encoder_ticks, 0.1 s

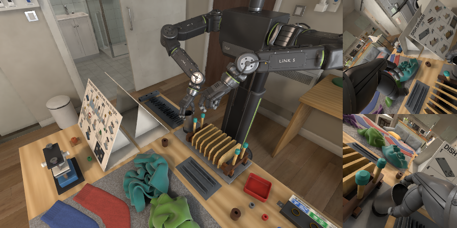R joints 84 17 -121 107 32 -63 119, 443 14 110, -1 16 -99, 100 0 -1, 51, tips 13 6 104, 20 69 105, 5 70 105, -9 36 47, -18 35 42. L joints 110 59 -114 112 78 -48 33, 509 202 313, 1 0 -100, -90 44 -1, 29, tips 13 -19 104, 20 -60 105, 5 -60 105, -8 -34 55, -18 -33 50. Torso joints 816. Base. Camera 938 545 734, -45 -62 -65, -80 60 -2
2999,2246,670,3266,2407,1327,3402,51,13,6,104,20,69,105,5,70,105,-9,36,47,-18,35,42,3302,2714,751,3320,2938,1503,2429,29,13,-19,104,20,-60,105,5,-60,105,-8,-34,55,-18,-33,50,816,0,0,2048

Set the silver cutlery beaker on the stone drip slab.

2988,2241,669,3255,2399,1330,3405,36,14,27,102,19,59,104,5,59,103,-9,36,47,-18,35,42,3302,2714,751,3320,2938,1503,2429,29,13,-19,104,20,-60,105,5,-60,105,-8,-34,54,-18,-33,49,816,0,0,2048
